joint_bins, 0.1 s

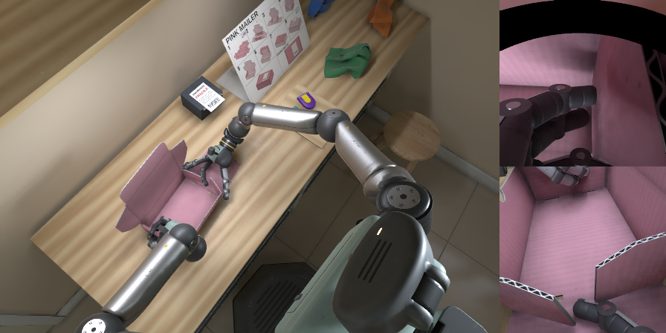R joints 60 34 -80 60 -52 47 114, 581 -77 851, -10 91 -41, 99 8 -7, 126, tips 0 -96 132, 23 87 141, 0 101 131, -23 -3 138. L joints 84 30 -111 112 -68 -58 88, 574 142 868, 69 10 -72, -13 99 1, 11, tips 0 27 148, 23 3 137, 0 -2 141, -23 20 108. Torso joints 745. Base. Camera 215 185 1999, 23 -33 -91, -75 -66 5

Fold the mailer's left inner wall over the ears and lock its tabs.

128 129 129 129 128 128 128 255 128 128 128 128 128 128 128 128 128 128 128 128 128 128 129 129 126 128 129 1 128 128 128 128 128 128 128 128 128 128 128 128 128 128 128 128
